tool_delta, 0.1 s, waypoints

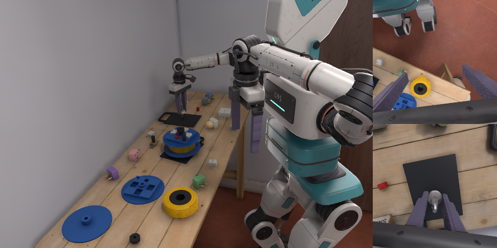R -72 733 1540, 0 100 0, -64 0 -77, 31. L 141 469 784, 0 100 0, 24 0 -97, 128. Base. Camera 794, -3 47 88, 100 7 0

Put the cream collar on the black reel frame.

R500500517499500498470 L501501500 B500500500
